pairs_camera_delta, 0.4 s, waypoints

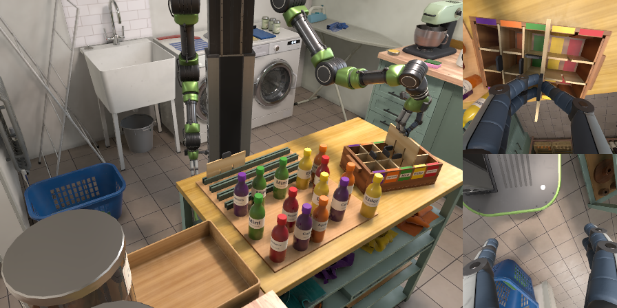R -204 92 1930, 0 88 48, 15 48 -87, 126, tips 0 -75 146, 12 74 147, -12 74 147. L 663 -88 1340, -12 84 53, 96 -3 27, 0, tips 0 9 144, 12 -7 146, -12 -8 146. Base. Camera 1731, 1 -83 -56

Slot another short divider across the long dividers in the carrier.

R: position x=+0 y=+0 z=+0 rotation rx=-0.2 ry=+0.2 rz=-0.1 index index_x=+0 index_y=+0 index_z=+0 middle middle_x=+0 middle_y=+0 middle_z=+0 | L: position x=+0 y=+8 z=+6 thumb thumb_x=+0 thumb_y=-19 thumb_z=-10 index index_x=+0 index_y=+20 index_z=-11 middle middle_x=+0 middle_y=+18 middle_z=-9 | base forward=+0 left=+0 turn_left=+0.0
